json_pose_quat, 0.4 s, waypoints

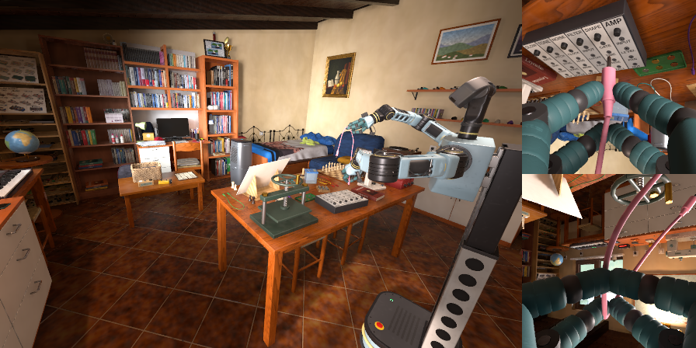R 548 17 1305, 61 61 -50, -71 71 -1, 0, tips 19 -4 110, 19 6 109, -19 7 129, -19 -7 129. L 472 100 1057, 40 -52 -76, 70 70 -11, 5, tips 18 10 131, 19 -11 131, -19 -5 130, -19 5 130. Base. Camera 26 1281 1457, 65 -68 -33, -71 -70 4
{"right": {"position": [0.548, 0.017, 1.305], "rotation": [0.463, -0.334, 0.799, 0.189], "gripper": 0.000, "thumb": [0.019, -0.004, 0.110], "index": [0.019, 0.006, 0.109], "middle": [-0.019, 0.007, 0.129], "ring": [-0.019, -0.007, 0.129]}, "left": {"position": [0.472, 0.100, 1.057], "rotation": [0.299, 0.340, 0.873, -0.180], "gripper": 0.005, "thumb": [0.018, 0.010, 0.131], "index": [0.019, -0.011, 0.131], "middle": [-0.019, -0.005, 0.130], "ring": [-0.019, 0.005, 0.130]}, "base": [0.000, 0.000, 0.000]}

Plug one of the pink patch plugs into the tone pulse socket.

{"right": {"position": [0.552, 0.012, 1.304], "rotation": [0.461, -0.333, 0.800, 0.191], "thumb": [0.019, 0.010, 0.098], "index": [0.019, -0.015, 0.088], "middle": [-0.019, 0.003, 0.128], "ring": [-0.019, -0.003, 0.128]}, "left": {"position": [0.475, 0.096, 1.056], "rotation": [0.299, 0.342, 0.874, -0.176], "gripper": 0.001, "thumb": [0.019, -0.003, 0.125], "index": [0.020, 0.011, 0.120], "middle": [-0.019, 0.011, 0.121], "ring": [-0.019, -0.011, 0.120]}, "base": [0.084, -0.039, -0.116]}
